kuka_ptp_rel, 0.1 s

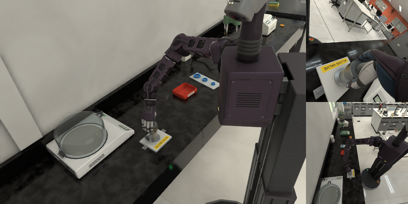R joints 78 50 -128 81 -32 33 78, 432 -214 98, 0 0 -100, 5 100 -1, 61, tips 12 3 104, 18 76 105, 3 76 106, -11 76 102, -23 77 91. Torso joints 841. Base. Camera 169 693 970, 21 -77 -60, -98 -18 -10

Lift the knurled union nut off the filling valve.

PTP_REL {A1 2.13, A2 0.59, A3 -4.11, A4 4.55, A5 1.68, A6 -10.17, A7 6.88}
GRIP(60.5)
